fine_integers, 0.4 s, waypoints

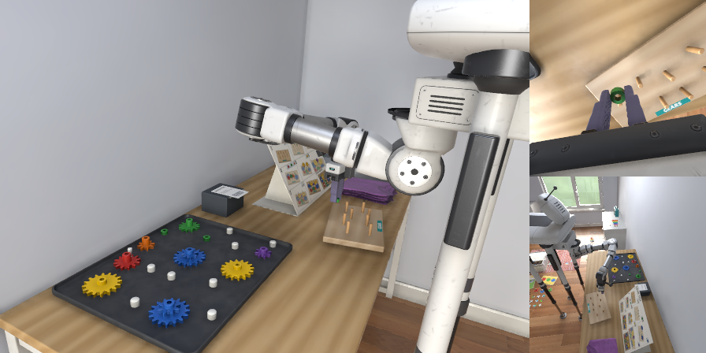R 520 -268 126, 0 2 -100, 0 -100 -2, 21. Base. Camera 59 761 553, 56 -77 -32, -80 -60 5
51998,-26803,12616,-31233,-5,-33,2095,0,0,0

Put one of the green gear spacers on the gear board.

49804,-29942,9645,-31281,-2,2,21,-1,0,0
